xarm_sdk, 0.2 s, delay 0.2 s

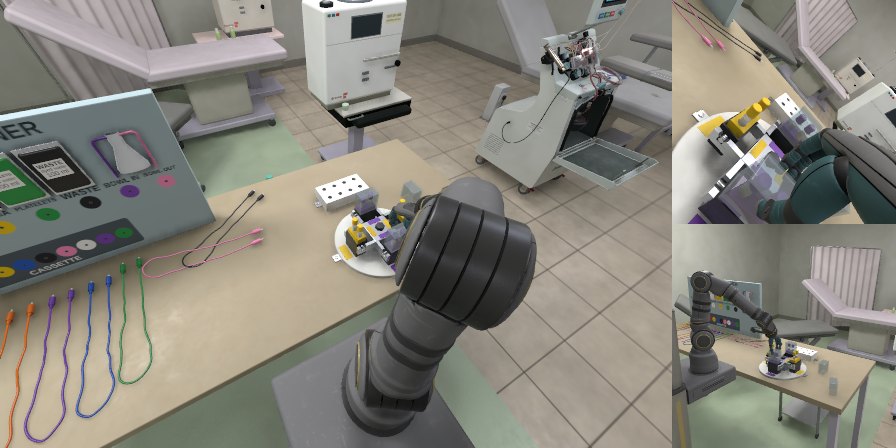R 326 -230 135, 0 -1 -100, 100 3 0, 30, tips 12 18 104, 17 61 105, 3 61 105. Base. Camera 9 122 673, 58 -30 -75, -46 -89 0
arm.set_servo_cartesian([326.1, -229.8, 134.9, 179.7, 0.6, 91.9])
arm.set_gripper_position(316)
arm.move_thumb(12.5, 18.3, 104.4)
arm.move_index(16.7, 60.6, 105.2)
arm.move_middle(3.3, 61.1, 105.2)
base.move(0.0, 0.0, 0.0)

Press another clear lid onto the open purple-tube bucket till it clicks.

arm.set_servo_cartesian([325.6, -229.6, 120.7, 179.7, 0.6, 91.9])
arm.set_gripper_position(161)
arm.move_thumb(15.4, 47.2, 94.0)
arm.move_index(16.6, 39.7, 98.4)
arm.move_middle(3.5, 50.4, 101.6)
base.move(0.0, 0.2, 0.0)
